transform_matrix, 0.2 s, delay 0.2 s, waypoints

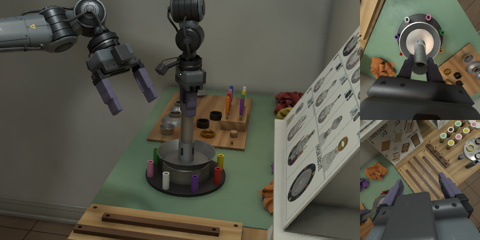R 370 -336 1197, 56 -32 -77, -50 -87 0, 94. L 436 -8 1058, 0 0 -100, -50 86 0, 36. Camera 635 -1253 1561, -16 91 -39, 98 19 2
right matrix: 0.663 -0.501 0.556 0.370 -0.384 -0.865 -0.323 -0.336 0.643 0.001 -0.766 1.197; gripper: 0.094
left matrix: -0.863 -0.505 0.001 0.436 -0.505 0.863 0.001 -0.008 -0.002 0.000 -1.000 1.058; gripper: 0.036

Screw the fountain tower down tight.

right matrix: 0.662 -0.501 0.557 0.371 -0.384 -0.865 -0.323 -0.335 0.643 0.000 -0.765 1.197
left matrix: -0.860 -0.510 0.003 0.436 -0.510 0.860 0.002 -0.007 -0.004 0.000 -1.000 1.060; gripper: 0.052
